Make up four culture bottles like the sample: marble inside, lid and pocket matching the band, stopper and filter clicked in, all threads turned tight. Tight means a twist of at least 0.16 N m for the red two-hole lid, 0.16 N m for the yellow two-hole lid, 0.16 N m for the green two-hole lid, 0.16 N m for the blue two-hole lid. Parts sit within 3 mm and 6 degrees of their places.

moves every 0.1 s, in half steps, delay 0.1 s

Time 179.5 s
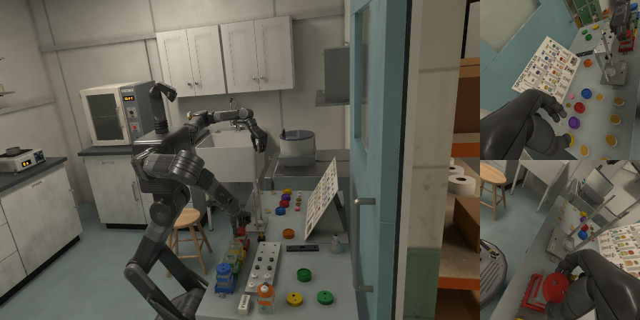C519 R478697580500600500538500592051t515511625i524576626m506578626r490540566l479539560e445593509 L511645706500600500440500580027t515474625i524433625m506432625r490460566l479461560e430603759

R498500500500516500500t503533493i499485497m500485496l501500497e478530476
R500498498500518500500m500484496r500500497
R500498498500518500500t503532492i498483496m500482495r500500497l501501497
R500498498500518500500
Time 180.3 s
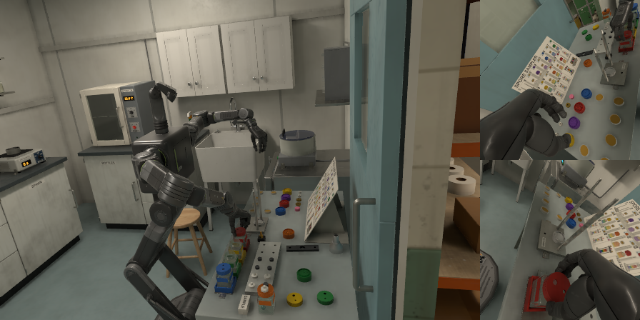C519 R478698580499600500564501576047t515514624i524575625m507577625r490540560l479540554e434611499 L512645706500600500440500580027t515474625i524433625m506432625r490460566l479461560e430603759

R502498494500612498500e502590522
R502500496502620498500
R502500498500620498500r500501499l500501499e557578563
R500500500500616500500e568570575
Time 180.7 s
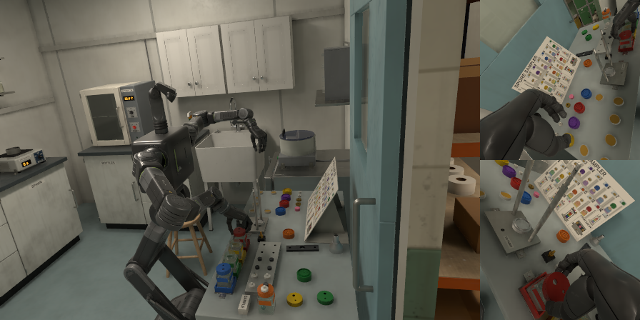C519 R479698579500600500599500513047t516514624i524576625m507577625r490541557l479540552e431631501 L511645706500600500440500580027t515474625i524433625m506432625r490460566l479461560e430603759

R498500500498604500500e566556577
R498500498498582502500r499501499l500501499
R498500498498566502500
R498500498500558502500e525532547
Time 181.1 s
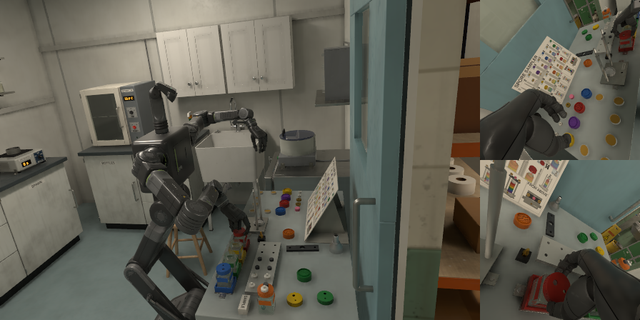C519 R479698579501600501584500445047t513514624i524575625m507577625r490542557l478541551e442643515 L512645706500600500440500580027t515474625i524433625m506432625r490460566l479461560e430603759

R496500498500550500500t509533492m498482495r500501500e533508539
R496500498498530500500
R496500496t515532493
Rt518532492m498481494
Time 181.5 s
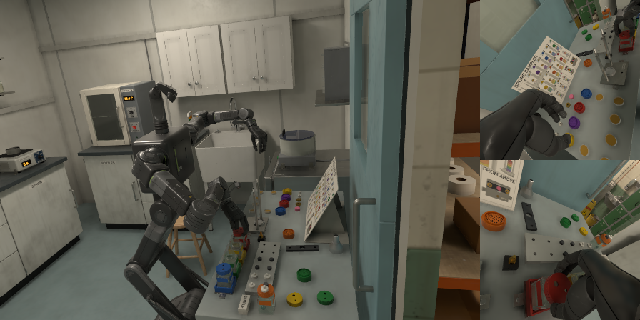C519 R479698579501600500563500422046t506515624i525574625m507578626r490543556l478542551e447646522 L512645706500600500440500580027t515474625i524433625m506432625r490460566l479461560e430603759

hold
Rt520533492
hold
R496500496500504502500t521533491i496484496
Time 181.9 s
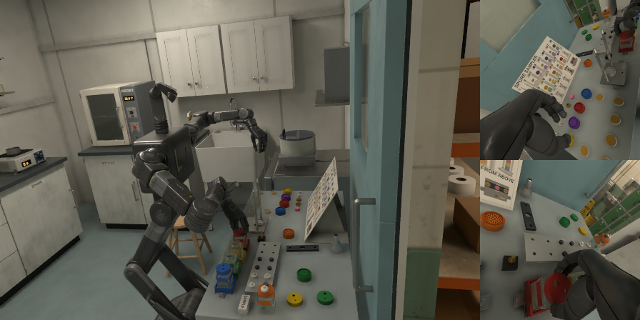C519 R479698579501600500563499422046t507515624i525574625m506578625r490543556l478542551e447646522 L511645706500600500440500580027t515474625i524433625m506432625r490460566l479461560e430603759

hold
hold
Rt522533491
hold
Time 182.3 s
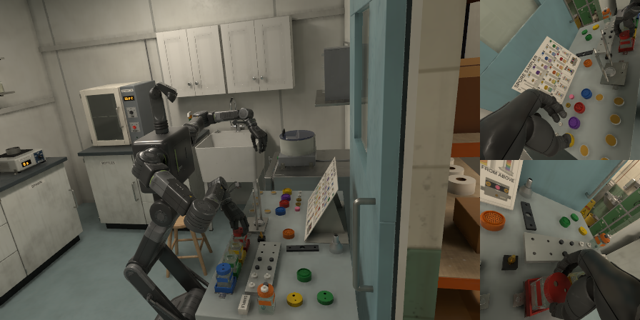C519 R479698579501600500563500422046t509515624i526574625m506578625r490543556l478542551e447646522 L512645706500600500440500580027t515474625i524433625m506432625r490460566l479461560e430603759

hold
hold
hold
R496500496500502500500t512521496i497490498m499488497e506490500
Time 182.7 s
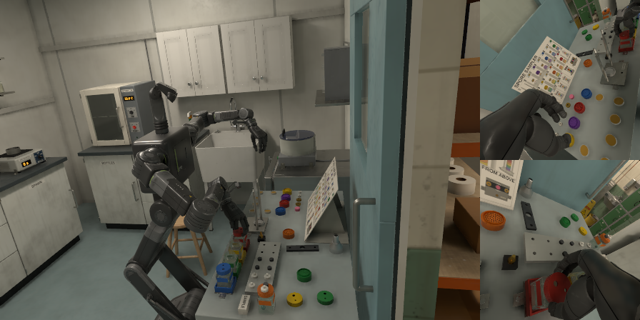C519 R479698579501600500563500423046t512515624i526574625m506578625r490543556l478542551e447645522 L512645706500600500440500580027t515474625i524433625m506432625r490460566l479461560e430603759

R496502496500496502500t493503500i500499500m500498500e510482498
R496500496500494502500t490498499i501502500m501501500e510478496
R496500498500494502500t492498499i501503500m501502500e510482498
Rt494498499i501503500m501502500e510482500
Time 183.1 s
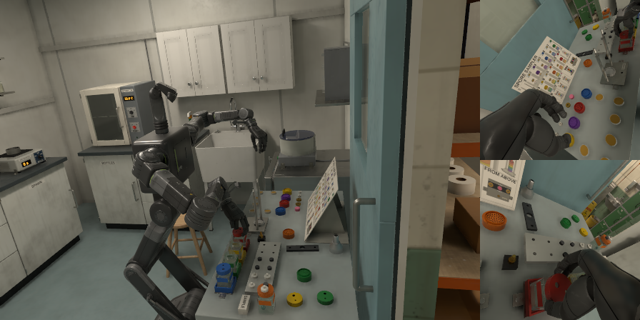C519 R479697579501600500565500424048t516514624i525574625m506578626r490543556l478542551e448642521 L511645706500600500440500580027t515474625i524433625m506432625r490460566l479461560e430603759

R498496500500496500500t497498500i500503500m500502500e512480500
R500478500t500493500i499508500m500507500r500499502l500499502e516468496
R500458498t502492500i499512500m500510499r500497504l500499503e522452498
R500446498t503495500i498510500m500506499r500498506l501497504e526440499
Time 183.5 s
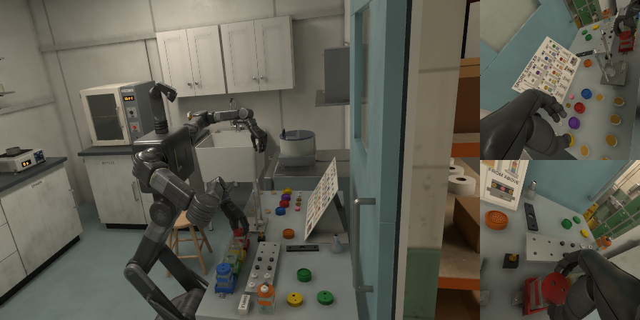C519 R478696579500600500567500426055t511510624i526579625m506582626r490543557l478541551e450638521 L511645706500600500440500580027t515474625i524433625m506432625r490460566l479461560e430603759

R500448498t503499501i499504500m500502500r500499503l501499505e522444498
R498466498i499500500r500500502e514464500
Rr500500502l500500503e506484500
Rm500499500
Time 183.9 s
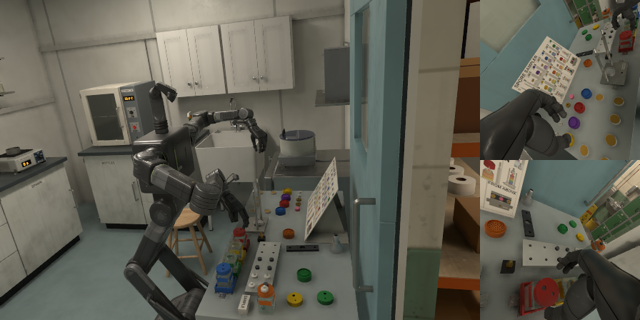C519 R478687579501600500567499426068t514505624i524588625m507588625r490540561l479539557e454628520 L511645706500600500440500580027t515474625i524433625m506432625r490460566l479461560e430603759

R500500498r500500502l500500502
Rr500500502
Rr500500502l501500501
Rr500500502 B500499500
B501493500
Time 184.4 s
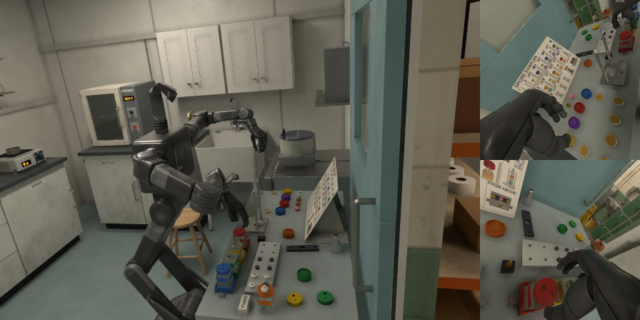C519 R478687579500600500567500426067t515506625i524588625m507587625r490540565l478539559e455627521 L511645706500600500440500580027t515474625i524433625m506432625r490460566l479461560e430603759

B502481500
B503467499
B504455499
B506445499
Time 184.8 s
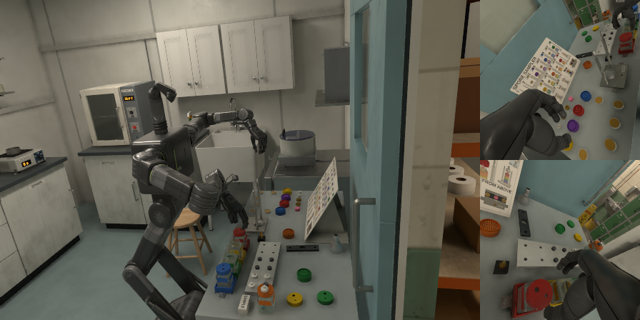C519 R478687573500600499567499426067t515506625i524587625m507587625r490540566l479539559e453627513 L511645700500600499440501580027t515474625i524433625m506432625r490460566l479461560e429603752

B506439500
B506437499
B506438499
B506441499
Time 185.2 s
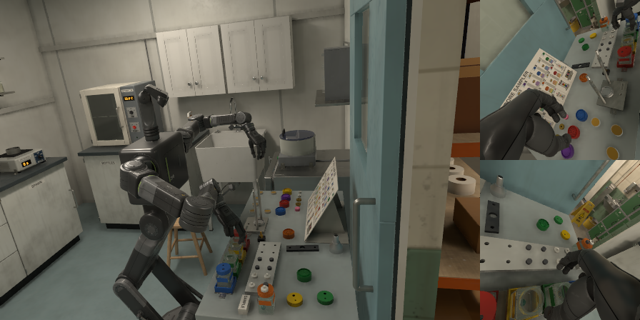C519 R474687546500600500567500425067t515506625i524587625m507587625r490540566l479539559e450627488 L507644673500600500440500580027t515474625i524433625m506432625r490460566l479461560e426603728

B506448499
B505458499
B503470500
B501484500
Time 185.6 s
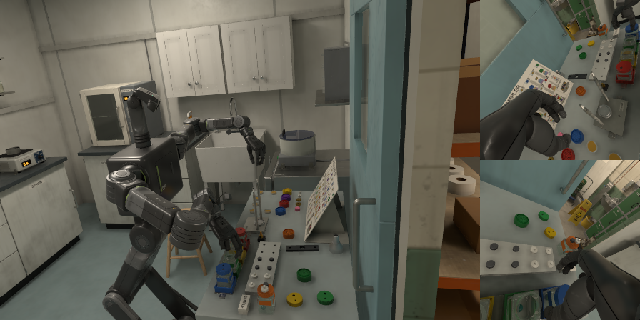C519 R471687524500600500566500425067t515506625i524587625m507587625r490540566l479539559e447628466 L505645650500600500441500580027t515474625i524433625m506432625r490460566l479461560e423603705

hold
hold
hold
hold
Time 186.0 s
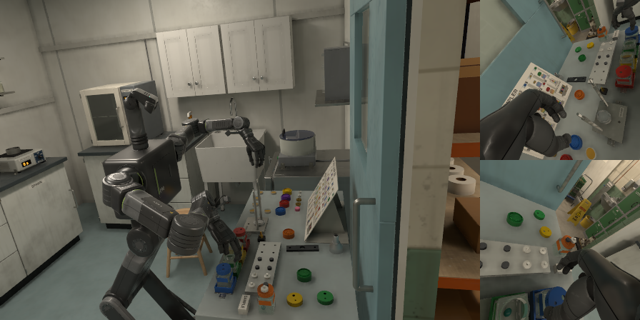C519 R470687521500600500566500425067t515506625i524587625m507587625r490540566l479539559e447628463 L504645647500600500440500580027t515474625i524433625m506432625r490460566l479461560e423603701

hold
hold
hold
hold
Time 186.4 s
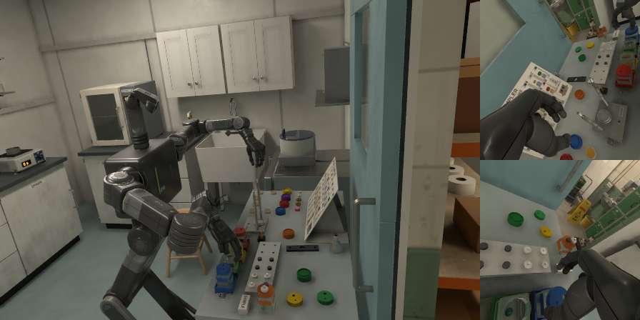C519 R470687520500600500566500425067t515506625i524587625m507587625r490540566l479539559e446627462 L504645647500600500441500580027t515474625i524433625m506432625r490460566l479461560e423603701

hold
R500482498t500495500i500505500m500505500e506478500
R504468494e512452498
R524470486500494500500e512428494
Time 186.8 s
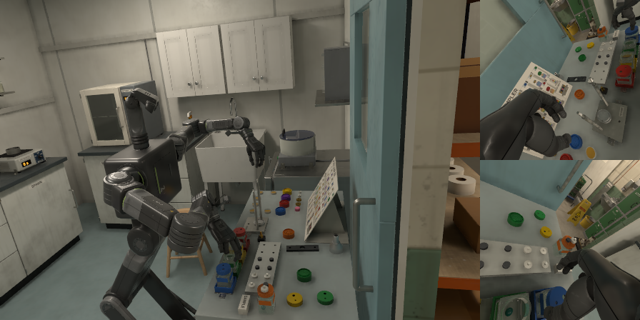C519 R470686521500600500566500425068t515505625i524588625m507588625r490540566l479539559e447626462 L504645647500600500441500580027t515474625i524433625m506432625r490460566l479461560e423603701

R550484477500488502500e500436484
R587500464500482502500e487454474
R611514452502476500500 L500498496
R623520448502472500500
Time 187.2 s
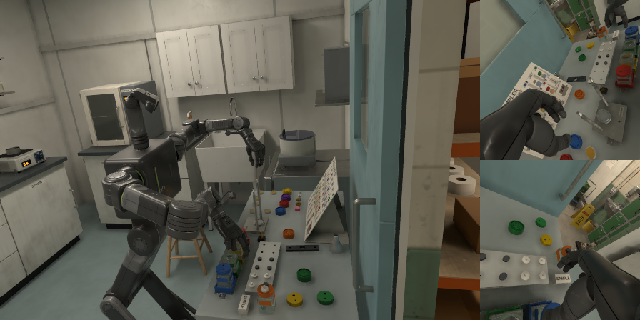C519 R480682517499600500572500430076t515501625i524592625m507592625r490540566l479539559e447615460 L504645647500600500441500580027t515474625i524433625m506432625r490460566l479461560e423603701

R627522445500472498500
R629520447500472498500
R629522447500472498500
R629522447500472498500e514508516
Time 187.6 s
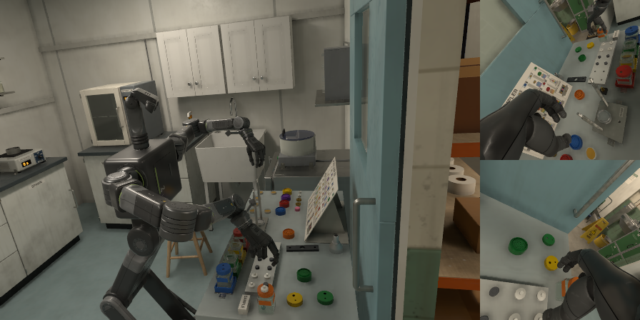C519 R505687507499600500583501445076t515501625i524592625m507592625r490540566l479539559e444614456 L504645647500600500441500580027t515474625i524433625m506432625r490460566l479461560e423603701

R627522447500472498500e520508524
R627524447500472498500e531514539
R623528450500472498500e537526551
R607540456500476498500e535538559
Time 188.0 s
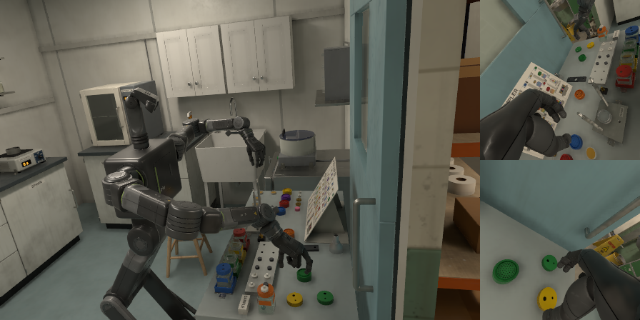C519 R531691496499600500592501462076t515501625i524592625m507592625r490540566l479539559e448616461 L504645647500600500441500580027t515474625i524433625m506432625r490460566l479461560e423603701

R593550462500480498500e537550573
R565556473500486498500
R538556485500490498500
R514542494
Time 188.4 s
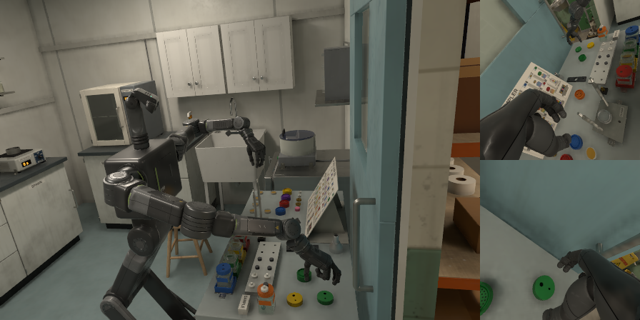C519 R550700489499600500597501475076t515501625i524592625m507592625r490540566l479539559e455624474 L504645647500600500441500580027t515474625i524433625m506432625r490460566l479461560e423603701

R502522498
L496496498
hold
hold
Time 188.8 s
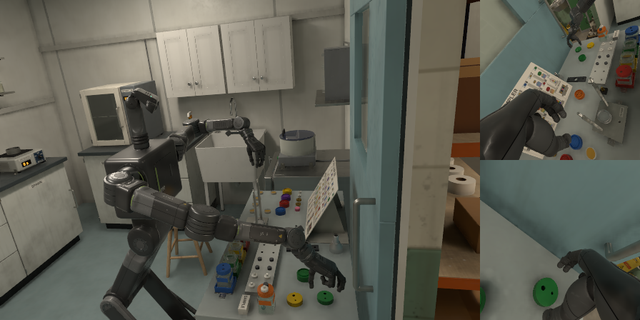C519 R552706488499600500597500477076t515501625i524592625m507592625r490540566l479539559e456629479 L504645647500600500441500580027t515474625i524433625m506432625r490460566l479461560e423603701

hold
R498500500
hold
R498498500
hold
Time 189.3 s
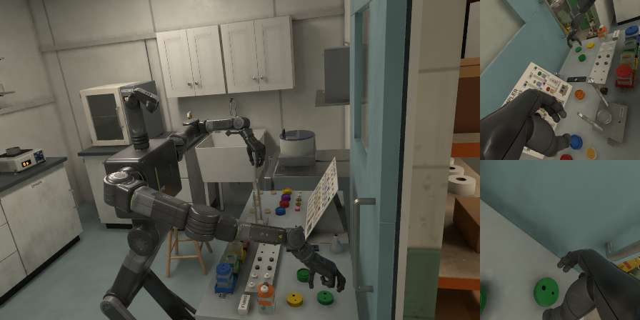C519 R552706488499600500597500477076t515501625i524592625m507592625r490540566l479539559e456629479 L504645647500600500441500580027t515474625i524433625m506432625r490460566l479461560e423603701

R498498500
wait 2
R498512498t500502500i500496500m500497500
R496528496502500498500t500504500i500494500m500495500
R496540496i500494500
R498540498t500503500i500494500m500495500
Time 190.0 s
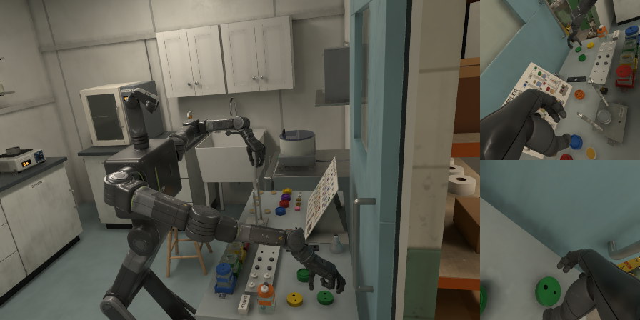C519 R552709488500600500597500477072t515502625i524589625m507590625r490540566l479539559e456631480 L504645647500600500441500580027t515474625i524433625m506432625r490460566l479461560e423603701

R498534500t500503500i500494500m500495500
R498522498t500503500i500494500m500495500
R498510498t500504500i500495500m500495500
R498502498i500495500m500495500
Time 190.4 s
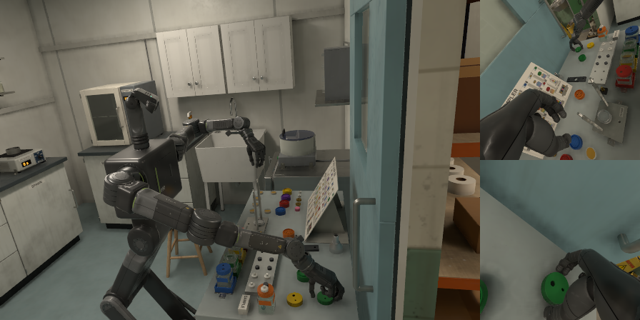C519 R552716488500600500597500477062t515506625i524582625m506584625r490540566l479539559e456636485 L504645647500600500441500580027t515474625i524433625m506432625r490460566l479461560e423603701

Rt500504500i500495500m500495500
Rt500504500i500495500m500495500
Rt500504500i500495500m500495500
Rt500499500i499500500m500495500
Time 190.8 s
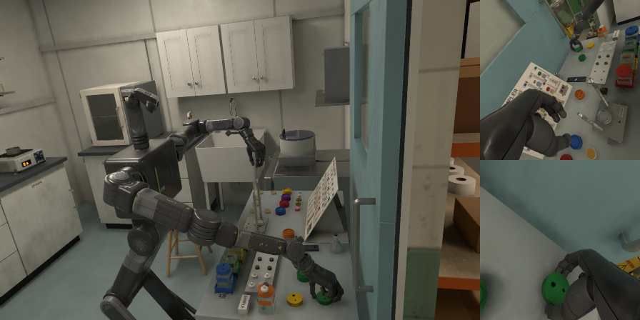C519 R552717488500600500597500477052t515510625i524576625m506578625r490540566l479539559e456637486 L504645647500600500441500580027t515474625i524433625m506432625r490460566l479461560e423603701

Rt500501500i499500500m500499500
Rt501507499i499498499m500498499r500500499
Rt501514499i500494500m500496499r500500497l500500497
Rt501516498i500493499m500494498
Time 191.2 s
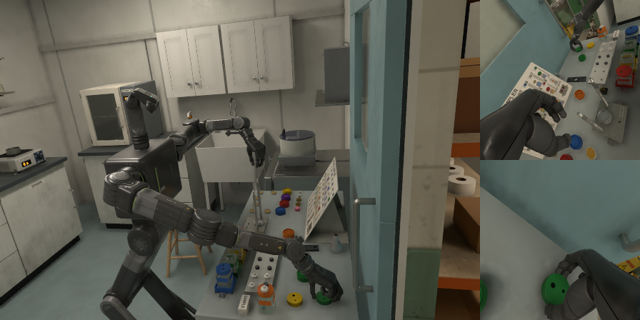C519 R552717488500600500597500477051t515510625i523575625m506576625r490540566l479539559e456637486 L504645647500600500441500580027t515474625i524433625m506432625r490460566l479461560e423603701

Rr500500497l501500497
Rt501516498i499491498m499491498r500500497l501501498
R498496498l501501498
Rr500500497l500500498
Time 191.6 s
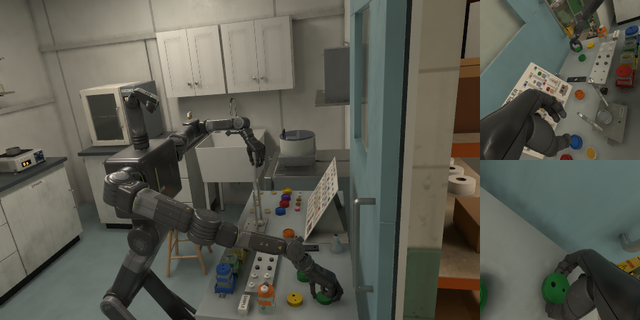C519 R552716488500600500597500477048t515512624i524575625m507576625r490540562l479539556e456637486 L504645647500600500441500580027t515474625i524433625m506432625r490460566l479461560e423603701

Rm500492498l500500498
Rr500501497l500500498
hold
R498496498t500514499i499492499m500493498r500501498l500501498
R498492498t500513499i499493499r500501498
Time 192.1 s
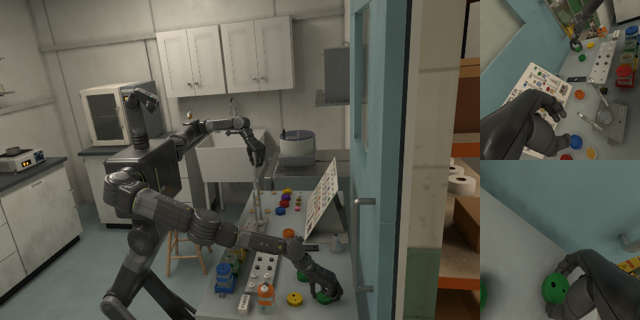C519 R552716488500600500597500477048t515512624i524574625m506575625r490541558l479540553e456637486 L504645647500600500441500580027t515474625i524433625m506432625r490460566l479461560e423603701

R498480498t500512499m500494499
R498466498i500494499r499501499l500501499
R492438502500492500500t500512499m500495499r499501499
R482406508500478500500t500511499e486432424
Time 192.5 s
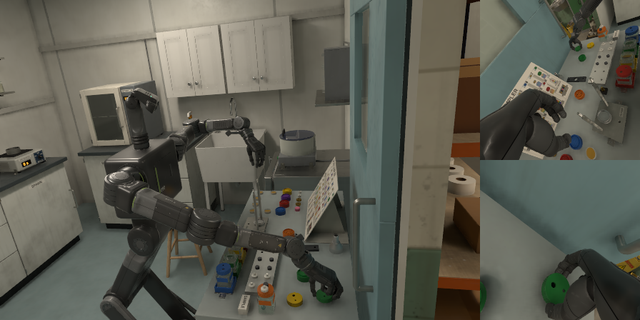C519 R552713488500600500597500477048t515511624i523574625m506575625r490542556l478541551e456634483 L504645647500600500441500580027t515474625i524433625m506432625r490460566l479461560e423603701

R466400515500454500500r500501499e474430411
R445422527500430500500e462452415
R435454535502414500500r500501500
R435474537502410500500t501511500i499495500
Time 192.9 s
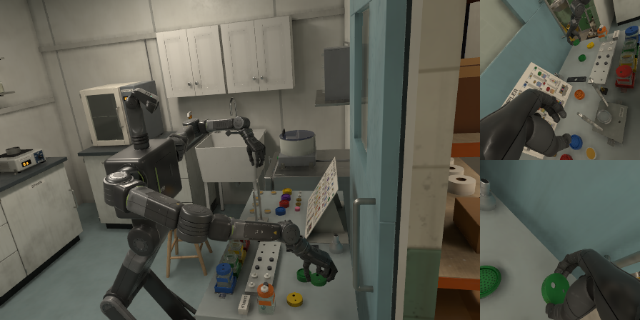C519 R546697491500600500600500505049t514511624i524574625m506575625r490543556l478542551e451623467 L504645647500600500441500580027t515474625i524433625m506432625r490460566l479461560e423603701

R437488537502408500500
R435494537500406500500
R433496539502404500500
R431494539502402500500e500520508
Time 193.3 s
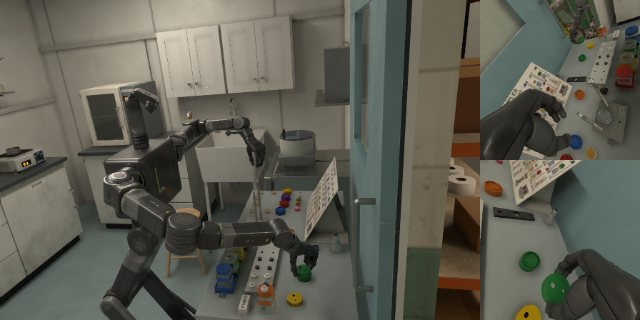C519 R534693498500600499578500562049t514511625i524574626m506575625r490543556l478542551e444626459 L504645647500600500441500580027t515474625i524433625m506432625r490460566l479461560e423603701

R431494539502402500500e510512516
R431494539502402500500e518506524
R431496539502404502500
R431494541502402502500
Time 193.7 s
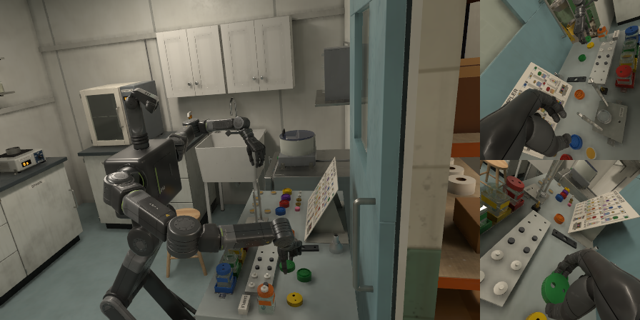C519 R520692506501600500524500597049t514511625i524574626m506575625r490543556l478542551e445629461 L504645647500600500441500580027t515474625i524433625m506432625r490460566l479461560e423603701

R431494539500402500500
R431494539500402500500e527494537
R431494539500404500500e527490535
R431494539500402502500e527492539
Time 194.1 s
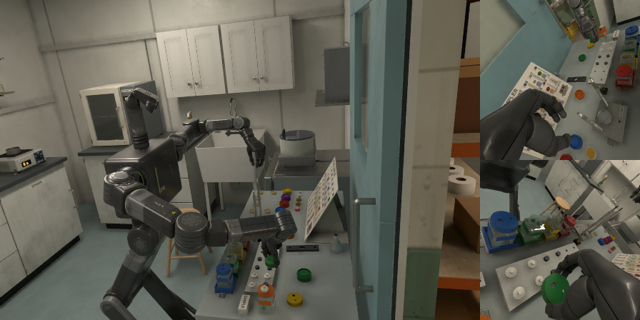C519 R507691513501600500459501591049t514511625i524574626m506575625r490543556l478542551e449629468 L504645647500600500441500580027t515474625i524433625m506432625r490460566l479461560e423602701

R431494539500402502500e523494536
R431494539500404502500e521494534
R431494541500404502500e517494532
R431494539500404502500e517494532
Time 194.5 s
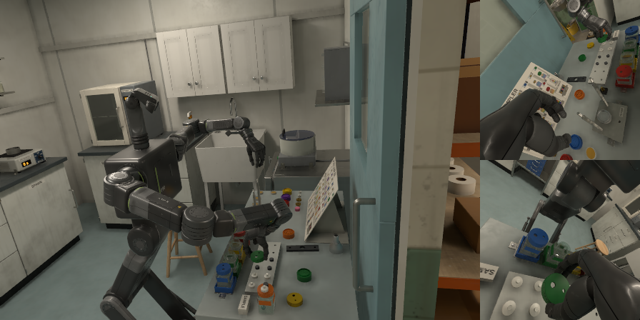C519 R494690521501600500411501546049t514511625i524574626m506575625r490543556l478542551e454628474 L504645647500600500441500580027t515474625i524433625m506432625r490460566l479461560e423603701

R431494539500402500500t502511499i499494499e523472534
R431494539500404500500e525466537
R433492537500406500500e521470534
R435494535500410502500e521468538
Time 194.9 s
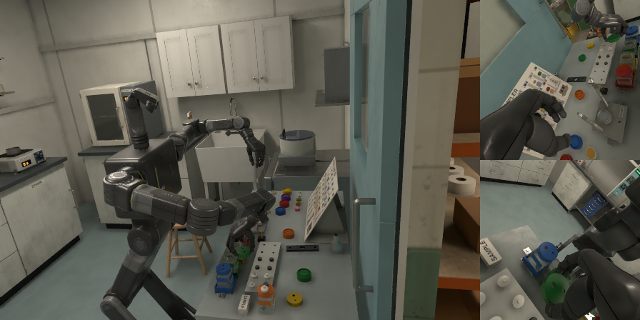C519 R481689529501600500402501481049t515511625i523574626m506575625r490543556l478542551e458623480 L504645647500600500441500580027t515474625i524433625m506432625r490460566l479461560e423603701

R443498531500420500500e521466542
R458508523500440500500e515482536
R472514513500462502500e508500522
R488510504
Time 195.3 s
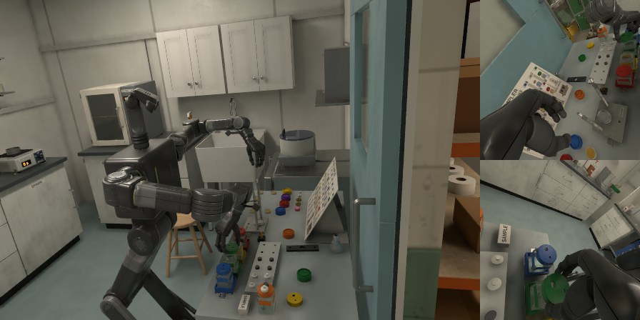C519 R469690535501600501426501432049t516511625i523574626m506575625r490543556l478542551e461618487 L504645647500600500441500580027t515474625i524433625m506432625r490460566l479461560e423603701

R496502500500496500500
Rt500510499
hold
Rt500512499
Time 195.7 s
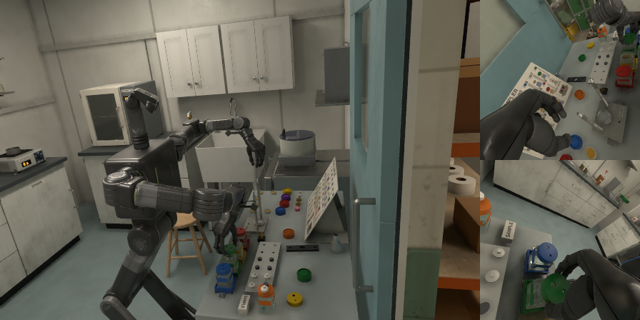C519 R468691536500600500432501427049t515511625i523574626m506575625r490543556l478542551e462619488 L504645647500600500441500580027t515474625i524433625m506432625r490460566l479461560e423603701

R500504498t500522497i499489498m500490498r500499501l501500501
R500510496t502533493i499484496m500485495
R498514494500500502500t502534492i499483495
R498516496t503535492i498482495m499483495r500501499
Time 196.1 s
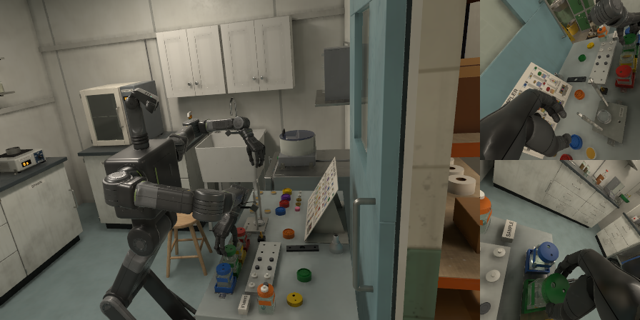C519 R468692536500600500431501427047t514512624i524573626m507575625r490542557l479542552e462619488 L504645647500600500441500580027t515474625i524433625m506432625r490460566l479461560e423603701

R498516498l500500499
R498514500
R500508498
R500504498
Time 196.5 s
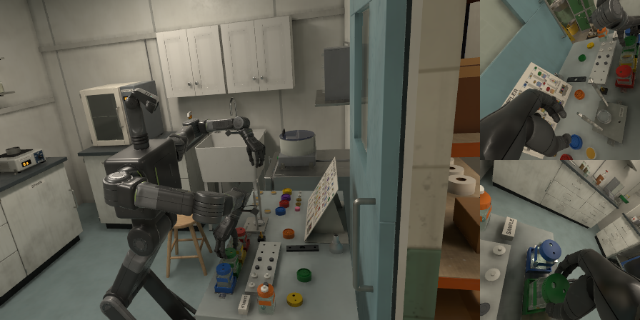C519 R468696536499600500431500427047t514512624i523573625m506574625r490543556l478542551e461621489 L504645647500600500441500580027t515474625i524433625m506432625r490460566l479461560e423603701

R500502498
hold
hold
R496498500500528498500
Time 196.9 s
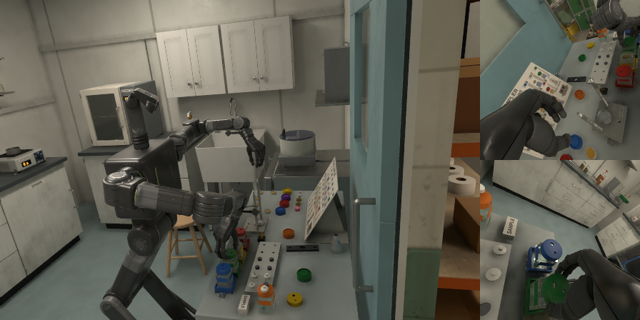C519 R468696536499600500431500427047t514512624i523573625m506574626r490543556l478542551e461622489 L504645647500600500441500580027t515474625i524433625m506432625r490460566l479461560e423603701

R496500500500558498500
R496500500500588500500e485516466
R496500502500604500500
R498500502500614500500
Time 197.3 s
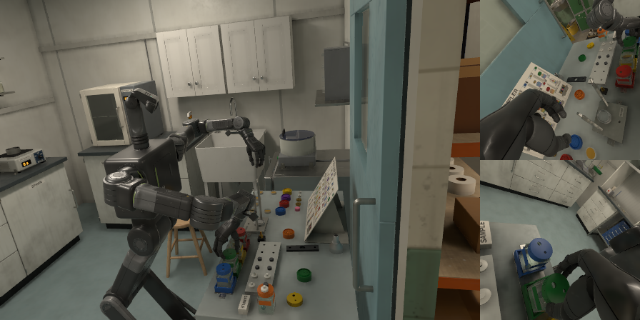C519 R467696536500600500407500463047t514512624i523573625m506574626r490543556l478542551e460624485 L504645647500600500441500580027t515474625i524433625m506432625r490460566l479461560e423603701

R498500502502616500500e461516427
R498500502502618498500
R498500502500618498500
R500500502500618500500e440506419
